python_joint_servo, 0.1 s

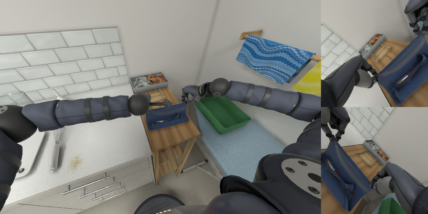R joints 66 81 -74 121 59 -42 34, 517 -316 1007, 18 5 -98, 94 28 19, 0, tips 15 41 125, 17 53 126, 6 45 63, -10 43 56, -22 42 51. L joints 89 9 -97 103 39 -75 86, 527 -105 1008, 17 -5 -98, -94 29 -18, 0, tips 16 -40 124, 17 -53 126, 7 -45 63, -10 -43 56, -22 -42 51. Torso joints 728. Base. Head -20 46. Camera 126 -28 1441, 66 -24 -72, -34 -94 0
right.servo_j([1.157, 1.422, -1.289, 2.103, 1.025, -0.740, 0.589])
right.gripper.move(0.000)
right.move_thumb(0.015, 0.041, 0.125)
right.move_index(0.017, 0.053, 0.126)
right.move_middle(0.006, 0.045, 0.063)
right.move_ring(-0.010, 0.043, 0.056)
right.move_little(-0.022, 0.042, 0.051)
left.servo_j([1.548, 0.161, -1.694, 1.791, 0.688, -1.317, 1.497])
left.gripper.move(0.000)
left.move_thumb(0.016, -0.040, 0.124)
left.move_index(0.017, -0.053, 0.126)
left.move_middle(0.007, -0.045, 0.063)
left.move_ring(-0.010, -0.043, 0.056)
left.move_little(-0.022, -0.042, 0.051)
torso.move(0.728)
base.move(0.000, 0.000, 0.000)
head.move(-0.350, 0.797)

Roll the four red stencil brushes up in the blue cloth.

right.servo_j([1.117, 1.494, -1.297, 2.185, 0.933, -0.672, 0.676])
right.move_thumb(0.020, 0.076, 0.105)
right.move_index(0.024, 0.016, 0.104)
right.move_little(-0.021, 0.041, 0.051)
left.servo_j([1.538, 0.168, -1.709, 1.879, 0.614, -1.371, 1.572])
left.move_thumb(0.020, -0.074, 0.106)
left.move_index(0.024, -0.016, 0.104)
left.move_middle(0.007, -0.044, 0.063)
left.move_ring(-0.010, -0.044, 0.056)
left.move_little(-0.021, -0.041, 0.052)
torso.move(0.730)
